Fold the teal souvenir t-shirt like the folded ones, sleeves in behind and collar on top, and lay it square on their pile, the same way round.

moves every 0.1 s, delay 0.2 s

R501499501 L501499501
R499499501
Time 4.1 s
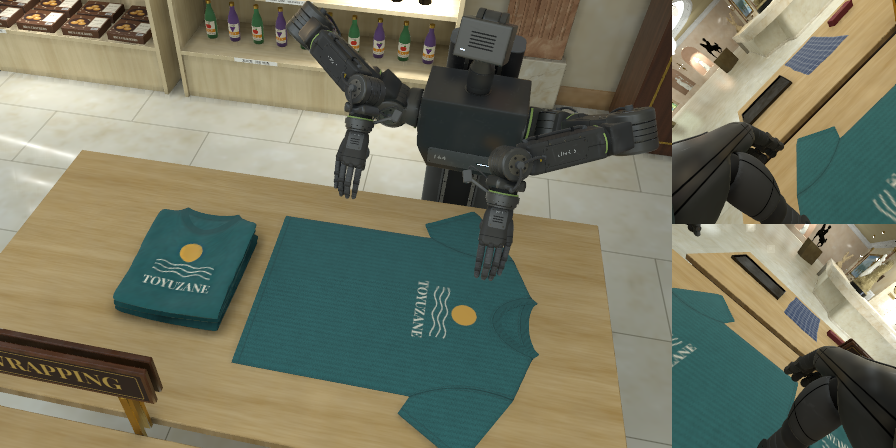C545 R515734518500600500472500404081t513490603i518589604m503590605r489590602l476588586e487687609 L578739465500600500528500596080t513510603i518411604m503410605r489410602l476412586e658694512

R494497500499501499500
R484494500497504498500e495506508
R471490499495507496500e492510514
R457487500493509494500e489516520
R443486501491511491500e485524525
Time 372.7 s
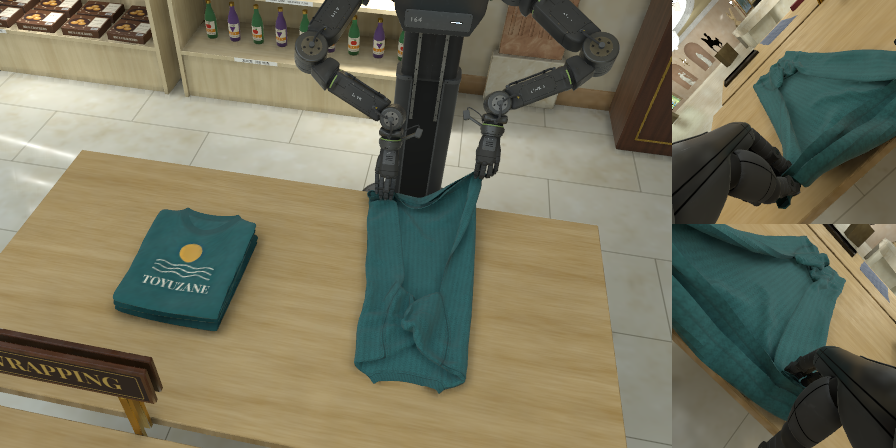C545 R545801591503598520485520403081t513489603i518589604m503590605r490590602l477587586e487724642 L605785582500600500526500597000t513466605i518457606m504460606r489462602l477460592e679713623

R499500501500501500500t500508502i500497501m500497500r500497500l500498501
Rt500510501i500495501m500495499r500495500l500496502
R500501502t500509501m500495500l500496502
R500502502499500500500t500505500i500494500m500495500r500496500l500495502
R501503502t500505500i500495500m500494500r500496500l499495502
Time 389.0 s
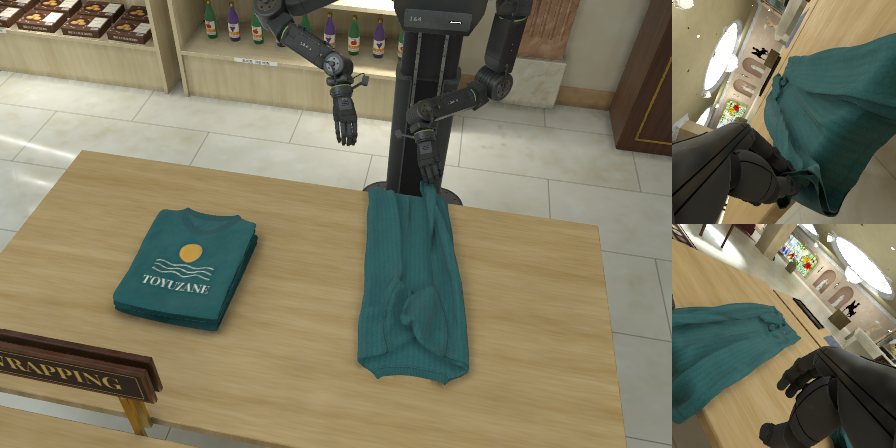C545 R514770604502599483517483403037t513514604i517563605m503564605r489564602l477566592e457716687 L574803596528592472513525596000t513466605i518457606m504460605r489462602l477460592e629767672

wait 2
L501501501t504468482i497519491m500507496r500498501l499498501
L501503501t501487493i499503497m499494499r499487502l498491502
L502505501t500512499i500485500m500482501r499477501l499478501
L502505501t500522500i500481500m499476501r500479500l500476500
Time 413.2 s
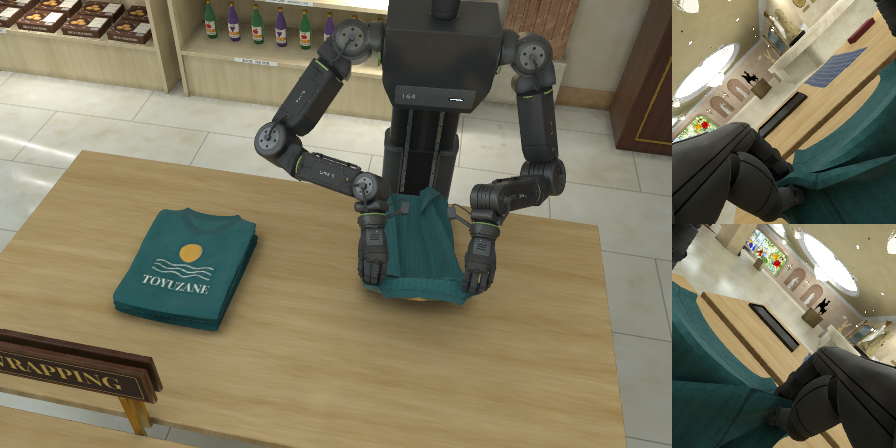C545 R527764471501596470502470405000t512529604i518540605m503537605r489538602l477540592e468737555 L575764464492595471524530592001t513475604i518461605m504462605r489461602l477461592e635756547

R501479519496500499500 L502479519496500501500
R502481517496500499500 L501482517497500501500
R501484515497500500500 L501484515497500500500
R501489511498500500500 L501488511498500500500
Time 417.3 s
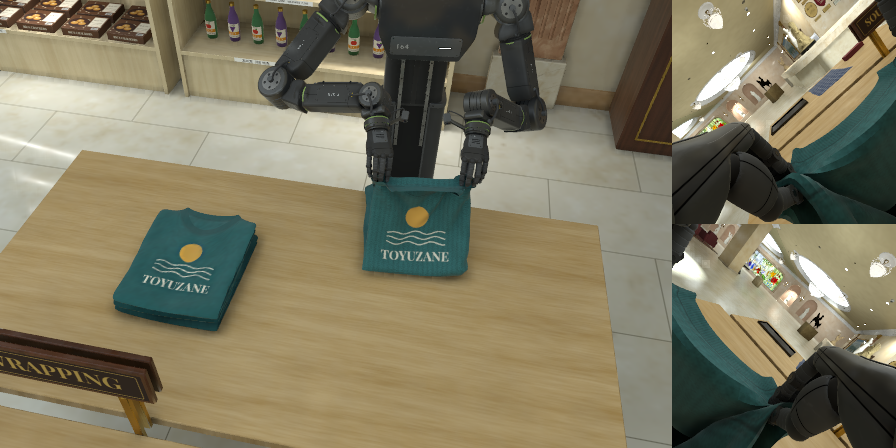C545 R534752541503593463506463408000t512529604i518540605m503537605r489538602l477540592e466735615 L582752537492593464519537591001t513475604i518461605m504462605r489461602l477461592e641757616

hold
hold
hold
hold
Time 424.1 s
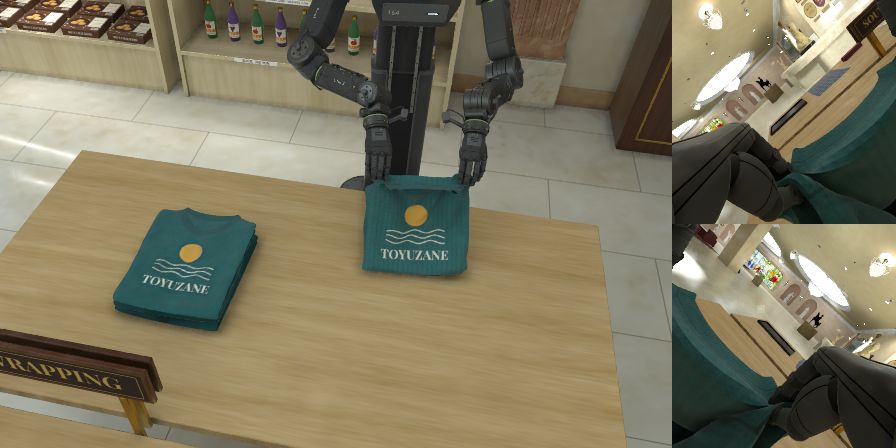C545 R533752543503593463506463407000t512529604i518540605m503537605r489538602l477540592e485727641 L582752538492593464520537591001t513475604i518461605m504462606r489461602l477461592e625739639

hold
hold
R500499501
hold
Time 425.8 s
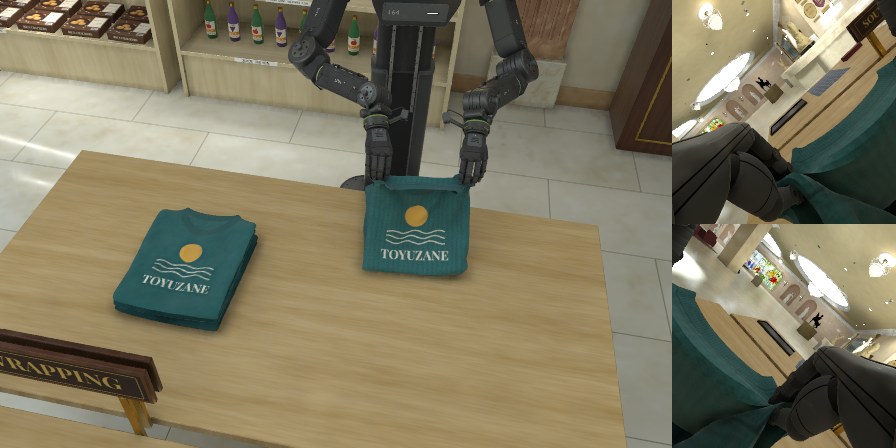C545 R533752542503593462506462408000t512529604i518540605m503537605r489538602l477540592e485727641 L582752538492593464520537591001t513475604i518461605m504462606r489461602l477461592e633733637

R500511513497500499500 L500511514497500501500
R500513516496499499500 L500513517496500500500
R500515518496499499500 L500516519496500501500
R499517520495499500500 L499517520495500501500
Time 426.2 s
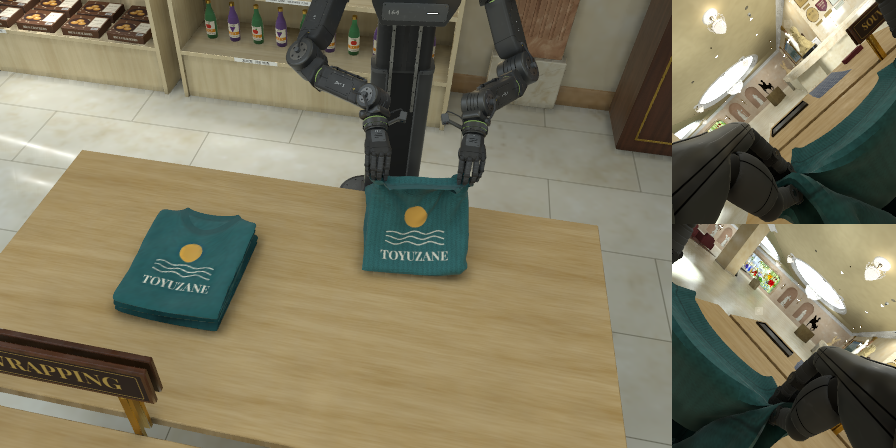C545 R533755546503591459506459409000t512529604i518540605m503537605r489538602l477540592e484730644 L582755542491592461519540590001t513475604i518461605m504462606r489461602l477461592e634737640

R499517520495500500500 L499517521495500501500
R499518520495500500500 L499518521495499501500
R500518520495500499500 L500518521495499501500e505516520
R499518520495500499500 L500518521495500501500
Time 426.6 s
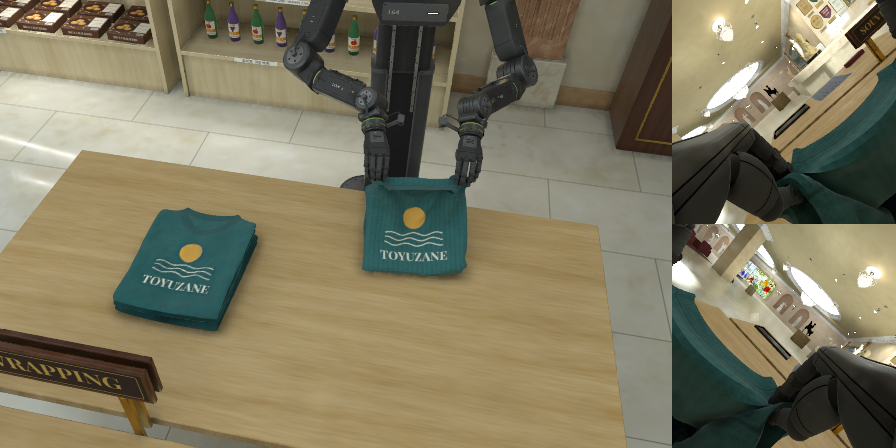C545 R533761552503589454507454411000t512529604i518540605m503537605r489538602l477540592e481736650 L582761548490589456519545587001t513474604i518460605m504462606r489461602l477461592e637743646

R499518520495500499500 L499518521495500500500
R499518520495499499500 L499518521495500500500
R500518520495499500500 L499519521494500501500
R499518520494499500500e497513518 L499518521494499501500
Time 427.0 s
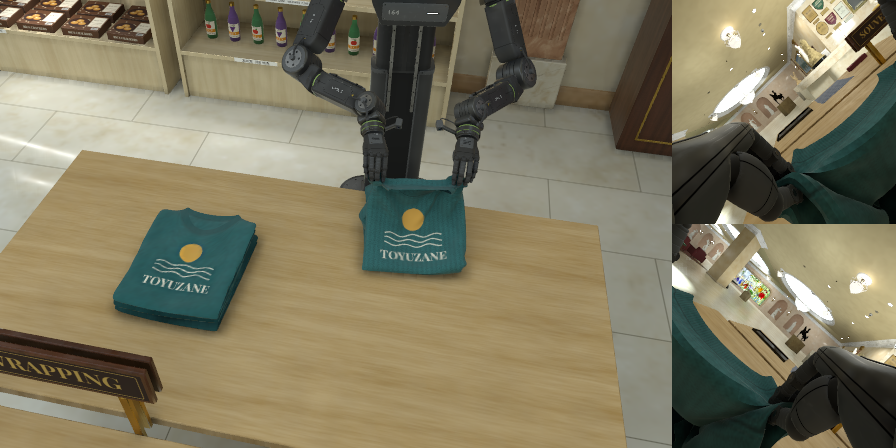C545 R533767558504586449506449414000t512529604i518540605m503537605r489538602l477540592e479742656 L582767555490586451518551584001t513474604i518460605m504462606r489461602l477461592e639748653

R500518520494500499500 L500519521494499501500
R499518519494500499500 L499518521494499501500
R499519519494499499500 L500519521494500501500
R499519519494499499500 L500519520494500501500
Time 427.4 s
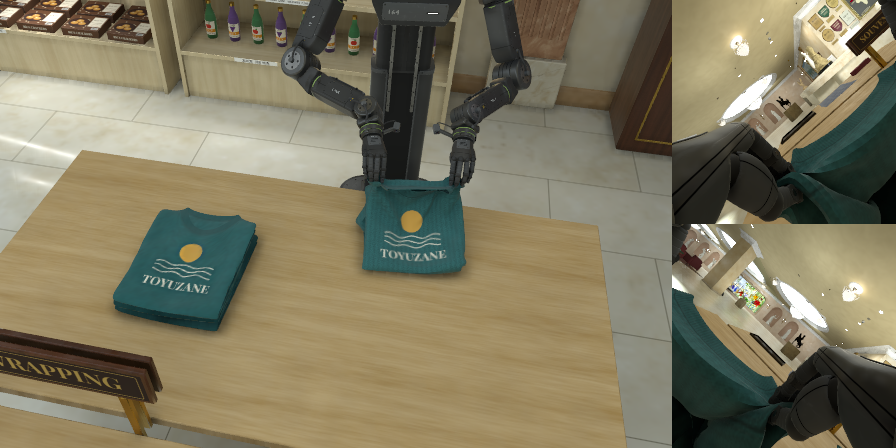C545 R533773564504583444507444418000t512529604i518540605m503537605r489538602l477540592e478747663 L582773561489583445516556581001t513474604i518460605m504462606r489461602l477461592e639754662

R499518520494499499500 L500519520494500501500
R500518520494500499500 L499519521494499501500
R500518520494500499500 L499519521494499501500
R499519520494500499500 L499518521494499501500e484512529
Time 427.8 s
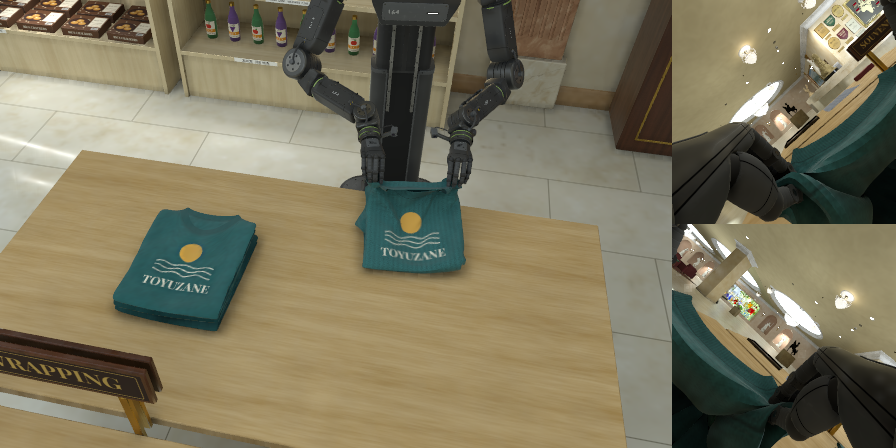C545 R533780570506579438507438422000t512529604i518540605m503537605r489538602l477540592e479752671 L582780567488578439515562577001t513474604i518460605m504462606r489461602l477461592e637759672

R499519520494499499500e504511522 L500518520494499501500e484510528
R500519520493499499500e505510521 L500518520493499501500e481509529
R500519519493499499500 L500519520493499501500e478508529
R500519519493500499500 L499519520493500501500e477507528
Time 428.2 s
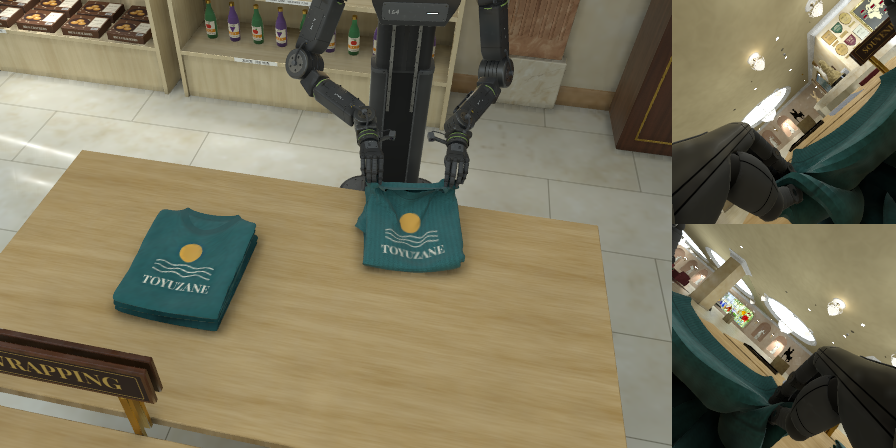C545 R533786576507574433507433426000t512529604i518540605m503537605r489538602l477540592e481756679 L582786574487574434513568573001t513474604i518460605m504462606r489461602l477461592e632764682

R499518519494500500500 L499518520494500500500e481505524
R499516517494500500500 L500517518495500500500e490503518
R500513514495500499500 L500514516496499500500e499501511
R500511512496499499500 L500512513496499500500e506500505
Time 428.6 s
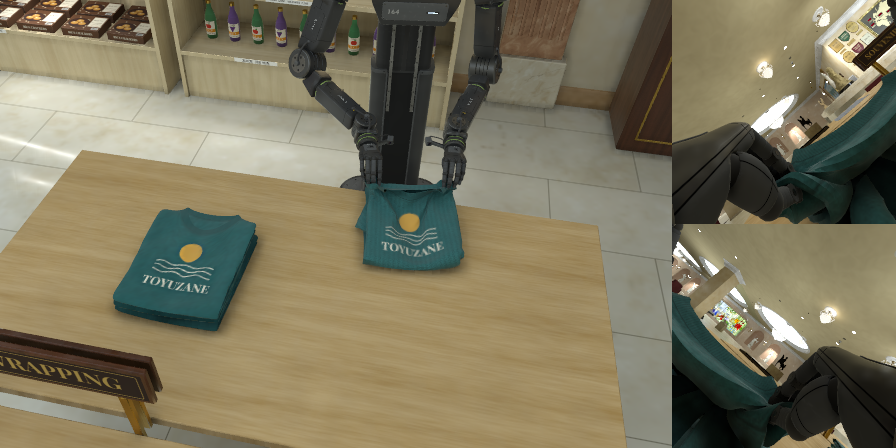C545 R533792582507568427507427432000t512529604i518540605m503537605r489538602l477540592e483759686 L583792580487568428512573567001t513474604i518460605m504461606r489461602l477461592e626766692

R501508510497499499500 L500508510496500500500e509499501
R500506507498500500500 L500506507e509499499
R500503505 L500503505e507499498
R500501503499500500500 L500501503499500501500e504499499
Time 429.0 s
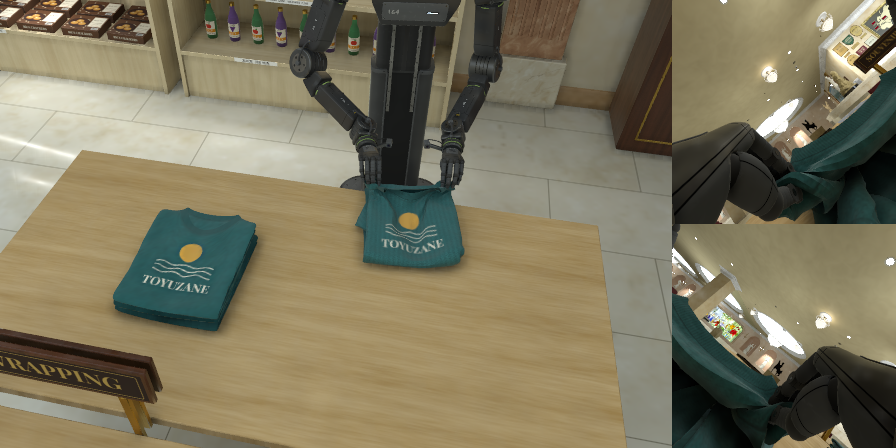C545 R534796586508565424507424435000t512529604i518540605m503537605r489538602l477540592e483760689 L583796584487565425512576564001t513474604i518460605m504461606r489461602l477461592e627766695

hold
hold
hold
hold
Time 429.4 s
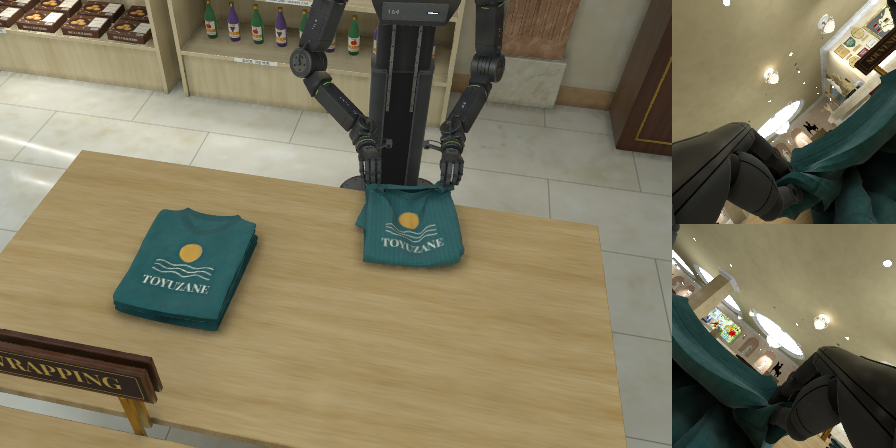C545 R534797587508564424506423436000t512529604i518540605m503537605r489538602l477540592e483760689 L583797585486564425511577563001t513474604i518460605m504461606r489461602l477461592e628766694

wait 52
R500500502 L499500502
R499501504 L499501504e504499499
R498503506 L498503506e505499500
R498504508 L498504508
R498505509 L498505509
R498506509 L498506510
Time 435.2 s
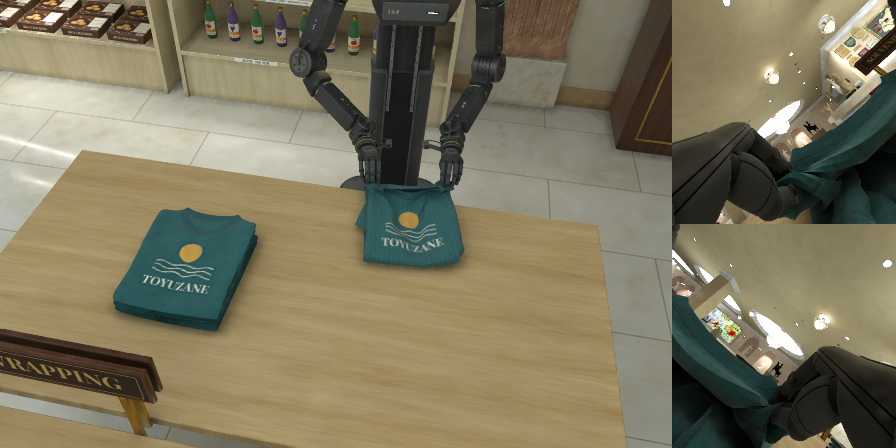C545 R533797587508564424507423436000t512529604i518540605m503537605r489538602l477540592e483760689 L582797585486564425511577563001t513474604i518460605m504461606r489461602l477461592e629766694

R498507509500500501500 L498506509
R499507509 L499507509
R499508509 L499507508
R500507508 L500508508
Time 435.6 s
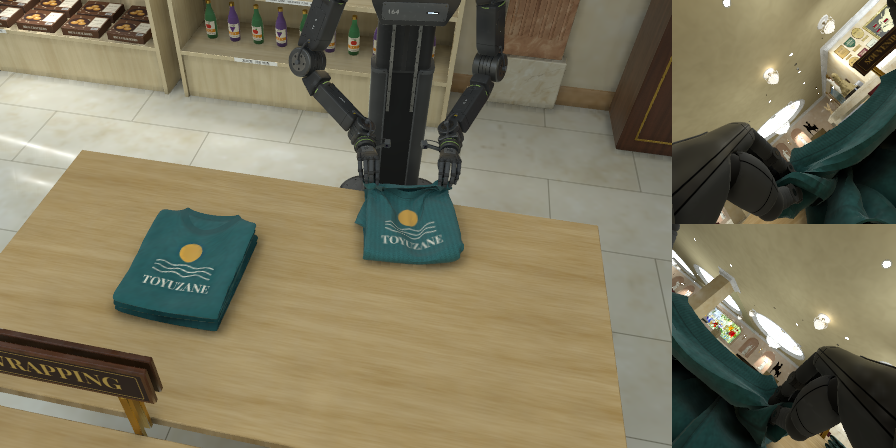C545 R533799590508564424507423436000t512529604i518540605m503537605r489538602l477540592e482760691 L582799588487564424511577563001t513474604i518460605m504461606r489461602l477461592e630766695

R500506506 L500506507
R500504505 L500505505
hold
R500501502
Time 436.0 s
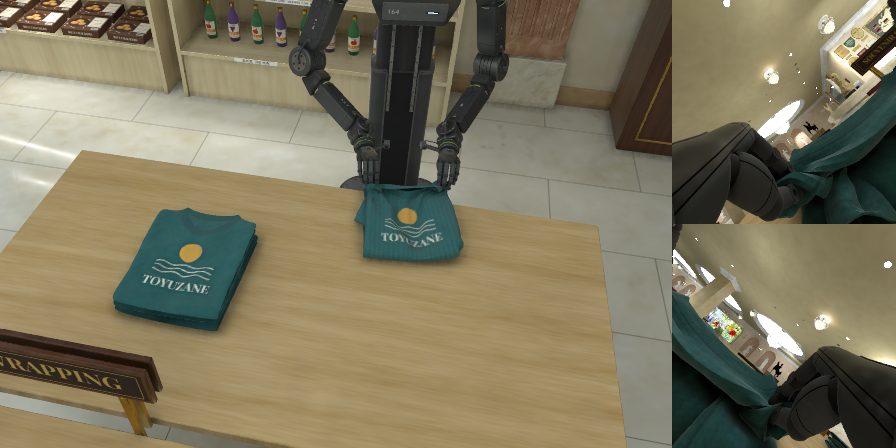C545 R533802592508564424507423436000t512529604i518541605m503537605r489538602l477540592e482760692 L582802591486564424511577563001t513474604i518460605m504461606r489461602l477461592e631765696

hold
hold
hold
hold
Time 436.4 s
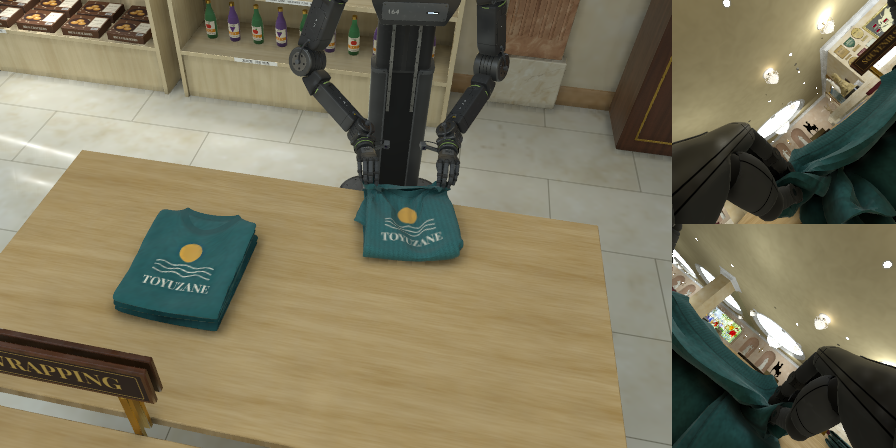C545 R533803593508564424507423436000t512529604i518541605m503537605r489538602l477540592e482760692 L582803591486564424511577563001t513474604i518460605m504461606r489461602l477461592e631765695

R500499502t504528486i497484492m501495496r500503501l499503501 L500499502500500499500t503472487i497516492m500507495r500498501l499497501
R500499502500500499500t502509496i500503499m500512501r498515502l496514503 L500499503t501490497i499497500m499490500r499489502l496487503
R500499503t501484501i500525502m499530502r499531501l498525502 L501499504t500513501i501475502m498471502r499470502l499472501
R500499503t501474501i500530501m500531501r500533499l501531499 Lt499522501i500468501m498468500r498468500l501469499
R500499503t501469501i499526499m502526499r501523498l503523497 L501499503t499527501i499468499m499475499r501479499
R500499503t500483500i499516498r502510498 L500499503t499516500i499484498m500487498r502492498l502490498
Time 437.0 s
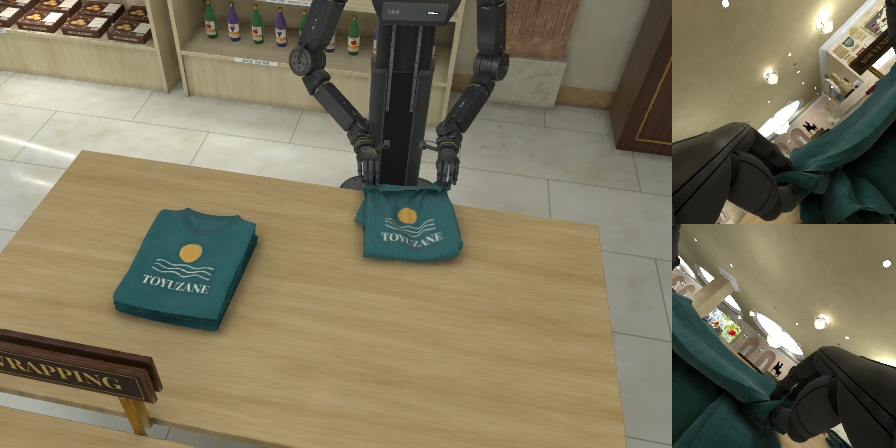C545 R533803593508564424507423436015t513526604i519553607m501555607r488558605l473557595e482760692 L582803592487564425512577563017t513476604i518448607m504444607r488443605l474442595e631765696

R500499503t500494500i499506499r501504499l502505498 L500499503t500505500m500495499r502496498l501494498
R500498503t499500500r500501500 L500499503
R500498503t500501500 L500498503t500499500i500501500
R500499503t500501500 L500498503r500499500
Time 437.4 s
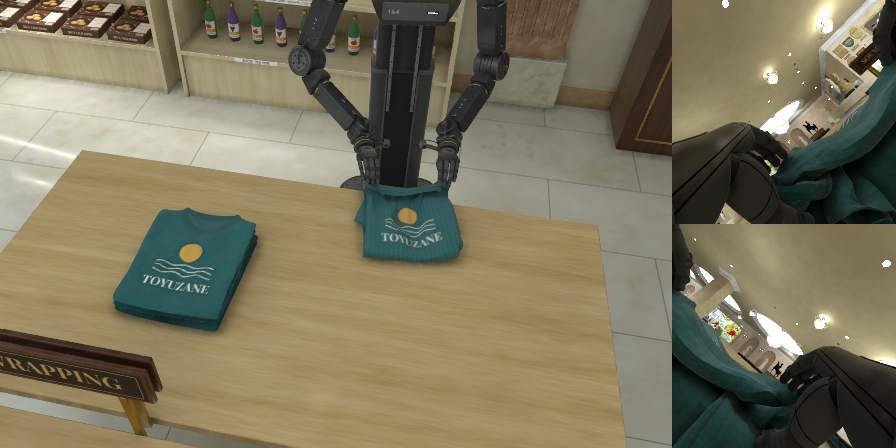C545 R533802594508564424506423436058t513503605i518574605m503574605r490574602l477573592e482760693 L582802593487564425512577563058t512497605i518425605m503426606r489427602l477427592e632765697

R500499503l499503499 L500499503i500502500r500501500l500499500
R500499503 L500499503t500495500i500504500m500502500r500506500l500504500
R500499503 L500499503t501492500i500505500m500503500
R500499503 L500499503t500493500r500505500
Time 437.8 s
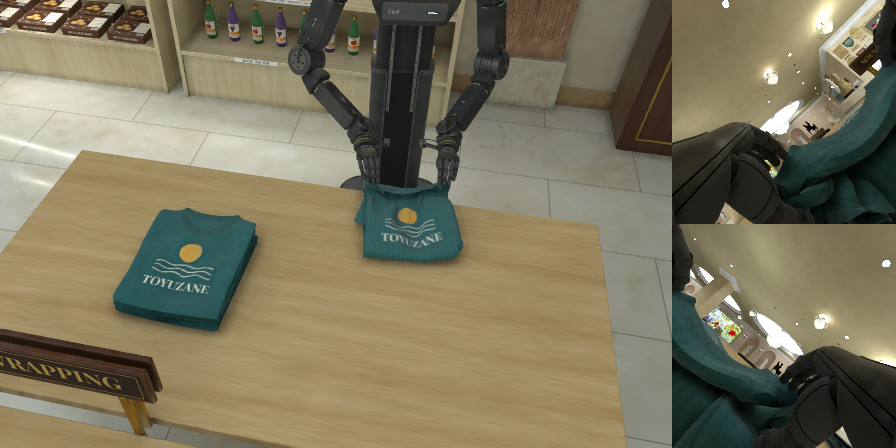C545 R533802595508564424506423436057t513504605i518574605m503574605r489574602l478573592e482760694 L582802593487564425512577563057t512496605i518427605m503426605r489426602l477426592e632765698

R500499503 L500499503i500503500m500503500r500504500l500503499
R501498503 L500499503i500503500m500504500r500505500l500504500
R501498503 L500499503r500505500l500504500
R500498503 L500499503i500502500m500503500r500504500l500503500
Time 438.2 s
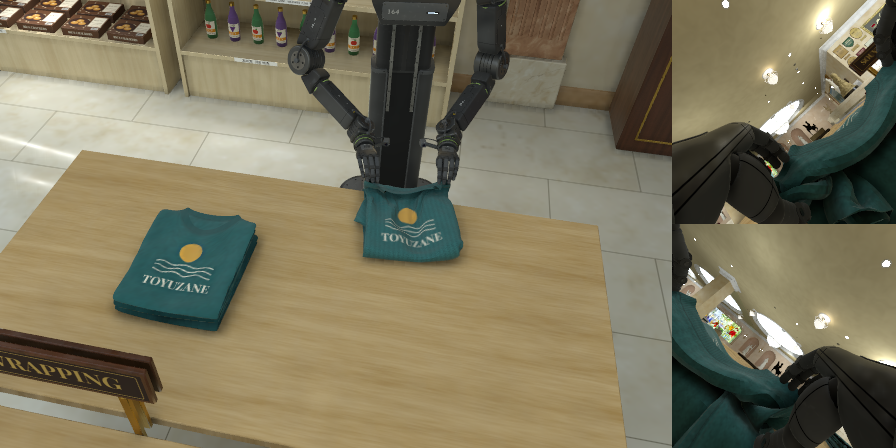C545 R533802596508564424507423436057t513504605i518574605m503574605r489574602l477573592e481760694 L582802594487564425512577563046t513489605i517431605m504429605r489433602l477432592e632765698

R500499503 Li500502500m500502500r500503500l500503500
Lm500502500
Lr500502500l500502500
Li500501500m500502500r500502500l500502500
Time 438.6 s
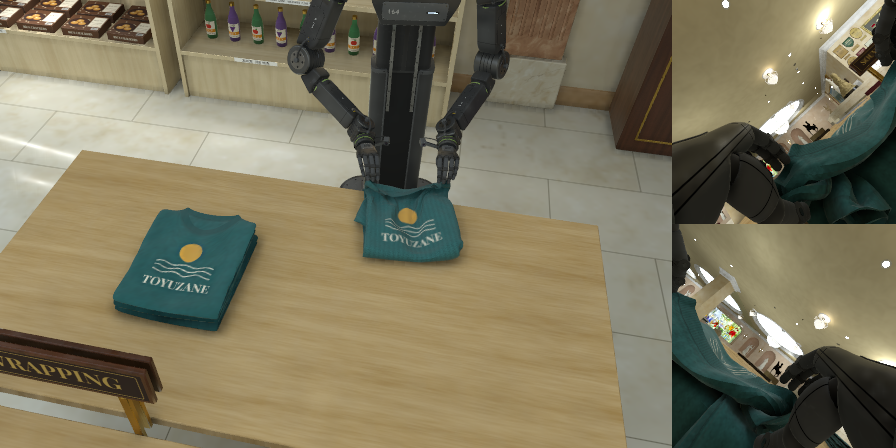C545 R533802596508564424506423436057t513504605i518574605m503574605r489574602l477573592e481760695 L582802595487564425512577563042t512488605i517434605m504433605r490438602l477436592e632765699

Lt500499500i500501500
hold
Li500501500r500501500l500501500
Li500501500m500501500
Lt500499500r500501500l500501500
Li500501500r500501500l500501500
Li500501500m500501500
Lt500499500r500501500l500501500
Li500501500l500501500
Li500501500m500501500r500501500
L501499502t500499500l500501500
R500500502 L501499503i500501500
R500500504 L500500504m500501500r500501500l500501500
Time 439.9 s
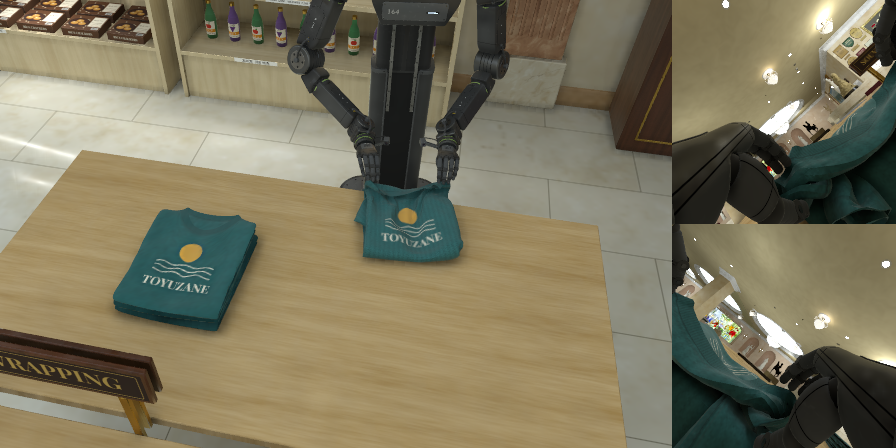C545 R533802596508564424506423436057t513504605i518574605m503574605r489574602l477573592e481760695 L582802595487564425512577563037t513486605i517437605m504437605r490442602l477440592e632765699

R500500507 L500500506501500500500t500499500i500501500l500501500
R500501509501500500500 L500501509
R500502512 L500502512502500500500t500499500i500501500m500501500r500501500l500501500
R500502514502500501500 L500502515t500499500
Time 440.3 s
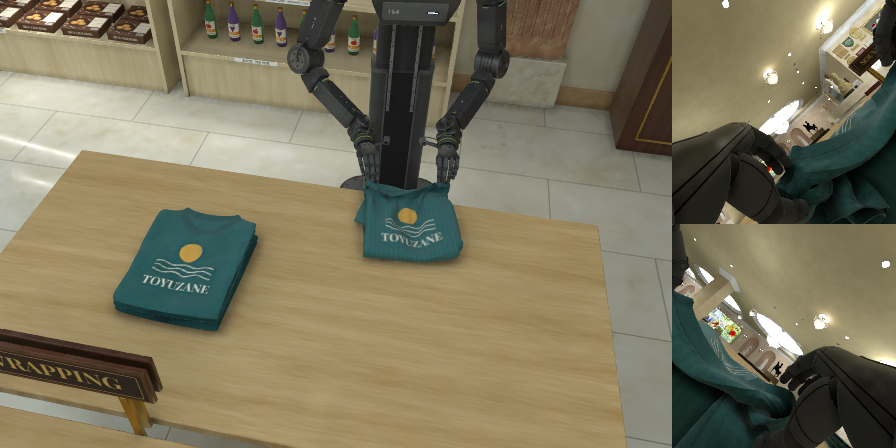C545 R533802598508564424506423436057t513504605i518574605m503574605r489574602l477573592e481760695 L582802596487565425512576564035t513486605i517438605m504438605r490443602l477441592e632765700

R500502515502500501500 L500502515502500500500t500501500i500497500m500498500r500492500l500492500
R500503515502500501500 L500503516t500507500i500491500m500492500r500486500l500487500
R500504515502500500500 L500504515502500500500t500511500i500488500m500488500r500487501l500484499
R500505515 L500504515t500509500r500488500l500489499
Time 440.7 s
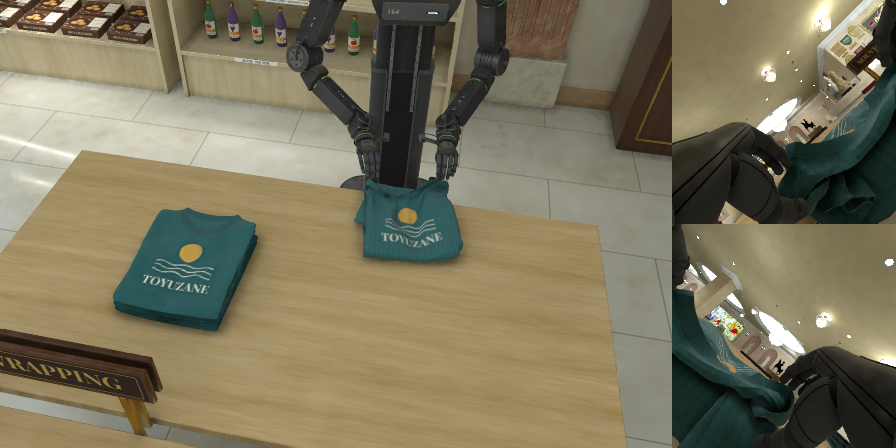C545 R533803602508566425507425434057t513504605i518574605m503574605r489574602l477573592e480760698 L582803600487566426512575565035t513485605i517437605m504437605r490440602l477438592e633765703

R500505516502500500500 L500505515502500500500
R500505516 L500505516
R500505515502500501500 L500505516502500500500r500499500
R500505515 L500505516
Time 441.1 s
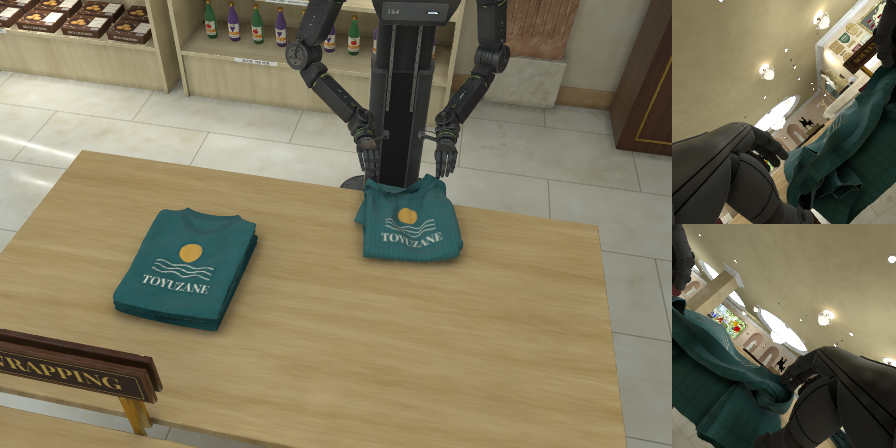C545 R533805607508568427507426433057t513504605i518574605m503574605r489574602l477573592e479760701 L582804605487568428512573567056t512495605i517427605m504426605r490426602l477424591e634764707

R500505515 L500504515502500500500
R500504515501500500500 L500504515
R501503516 L500503515
R501502516 L500503516
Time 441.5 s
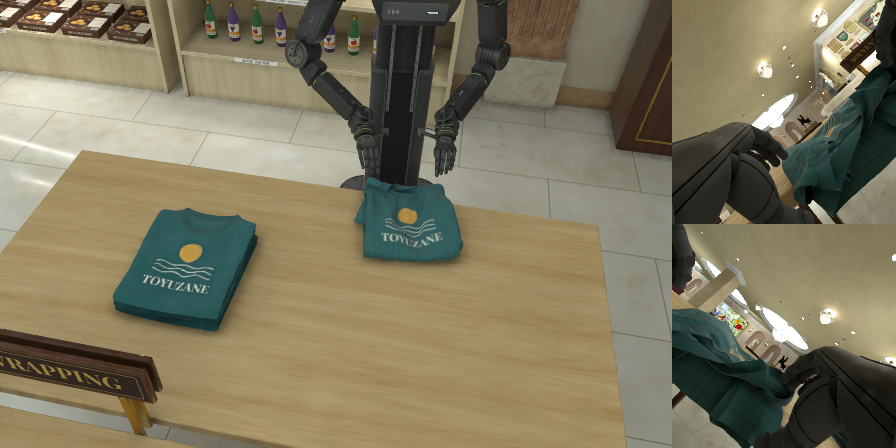C545 R533806612507569428507428432057t513504605i518574605m503574605r489574602l477573592e479760704 L582806610487569429512572568056t512495605i517426605m504426605r490426602l477424591e635764710

R500502516 L500502516
R500502516 L500502516
R500502516 L500501515
R500501514 L499501514e500497510
